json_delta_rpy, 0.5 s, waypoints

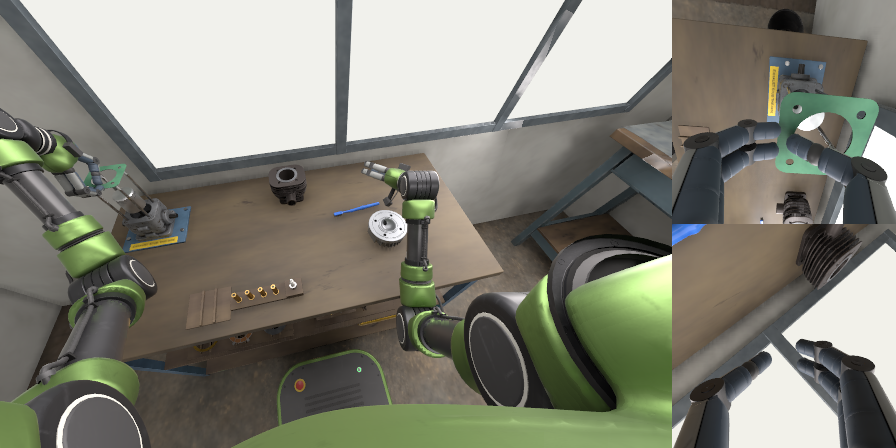R 657 -255 170, 83 45 -33, -17 77 61, 26, tips 0 -22 145, 12 21 147, -12 21 147. L 665 499 248, 2 0 -100, 100 0 2, 6, tips 0 11 130, 12 -12 131, -12 -12 131. Base. Camera 105 -15 709, 56 -12 -82, -22 -98 0

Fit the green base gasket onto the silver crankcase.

{"right": {"position": {"x": 0.0, "y": 0.0, "z": -0.1}, "thumb": {"thumb_x": 0.0, "thumb_y": 0.1, "thumb_z": -0.1}, "index": {"index_x": 0.0, "index_y": -0.4, "index_z": -0.1}, "middle": {"middle_x": 0.0, "middle_y": -0.3, "middle_z": -0.1}}, "left": {"position": {"x": 0.9, "y": -0.1, "z": -10.6}, "rotation": {"roll": 0.6, "pitch": 0.4, "yaw": 0.5}, "grip": 0.00, "thumb": {"thumb_x": 0.0, "thumb_y": -4.8, "thumb_z": -2.7}, "index": {"index_x": 0.0, "index_y": 5.2, "index_z": -2.6}, "middle": {"middle_x": 0.0, "middle_y": 4.2, "middle_z": -2.6}}, "base": {"forward": 0.0, "left": -0.2, "turn_left": 0.0}}
